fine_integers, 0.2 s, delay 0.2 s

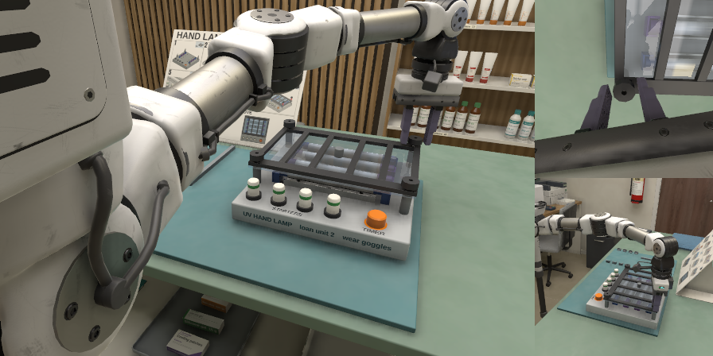R 893 -218 116, 0 0 -100, -25 97 0, 35. Base. Camera 145 -184 394, 82 32 -48, 36 -93 1
89257,-21764,11621,-4010,31158,-46,3504,0,0,0

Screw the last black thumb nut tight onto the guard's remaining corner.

89362,-21846,11618,-17717,25962,6,3504,-2,8,1
